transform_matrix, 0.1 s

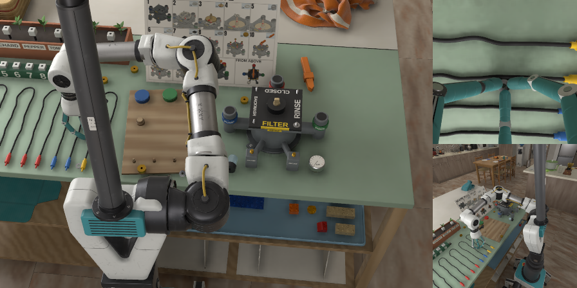R 460 191 14, -1 1 -100, -85 53 2, 7, tips 0 -10 199, 9 5 200, -8 5 199. Base. Camera -533 -277 1411, 57 4 -82, 4 -100 -2
matrix: -0.530 -0.848 -0.014 0.460 -0.848 0.529 0.014 0.191 -0.004 0.019 -1.000 0.014; gripper: 0.007; thumb: 0.000 -0.010 0.199; index: 0.009 0.005 0.200; middle: -0.008 0.005 0.199
base: 0.000 0.000 0.000

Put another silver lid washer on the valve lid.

matrix: -0.530 -0.848 -0.014 0.460 -0.848 0.530 0.013 0.192 -0.004 0.019 -1.000 0.012; gripper: 0.019; thumb: 0.000 -0.015 0.199; index: 0.013 0.007 0.200; middle: -0.016 0.009 0.200
